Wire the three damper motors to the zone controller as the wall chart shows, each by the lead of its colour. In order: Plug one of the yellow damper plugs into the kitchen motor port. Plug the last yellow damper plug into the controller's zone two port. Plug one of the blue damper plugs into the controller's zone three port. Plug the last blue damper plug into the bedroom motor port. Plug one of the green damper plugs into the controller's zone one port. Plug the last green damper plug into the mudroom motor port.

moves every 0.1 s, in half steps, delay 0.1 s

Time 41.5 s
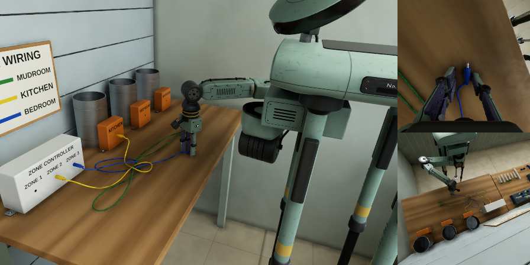C525 R497642511500600500562500421033e585581529

R507502490
hold
R503502495
hold
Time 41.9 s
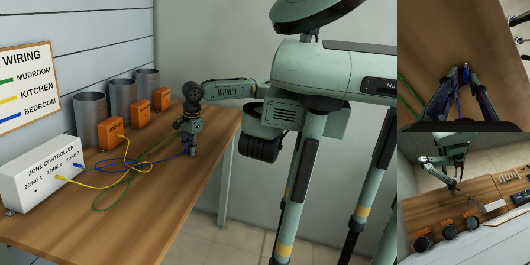C525 R498642509500600500562500421016e586581529

hold
hold
hold
R497470505
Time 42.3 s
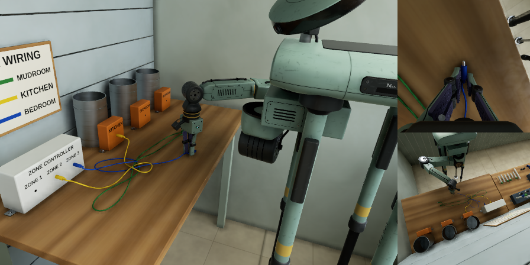C525 R498642509500600500562500421010e586581529

R492440516505496503500
R480422541522478515500
R469426565539458525500
R465442576552442525500e533494483
